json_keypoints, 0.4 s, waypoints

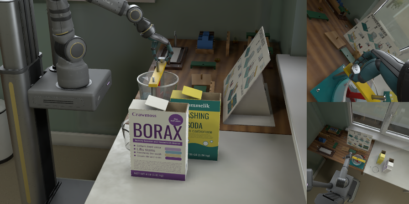R 424 51 180, -1 0 -100, 98 19 -1, 30, tips 12 18 104, 18 60 105, 3 60 105. Base. Camera 692 -1731 821, -15 89 -42, 99 16 -1
{"arm": {"points": [424.6, 51.1, 299.9, 399.4, 46.3, 180.1, 448.4, 55.9, 179.8], "thumb": [12.0, 17.8, 104.3], "index": [17.6, 60.5, 105.0], "middle": [3.2, 60.3, 105.2]}, "base": [0.0, 0.0, 0.000]}

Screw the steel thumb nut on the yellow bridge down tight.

{"arm": {"points": [423.2, 49.4, 298.6, 414.6, 26.2, 178.6, 433.2, 71.9, 178.6], "thumb": [12.2, 18.0, 104.3], "index": [17.4, 60.2, 104.9], "middle": [3.2, 59.6, 105.2]}, "base": [0.0, 0.2, 0.000]}
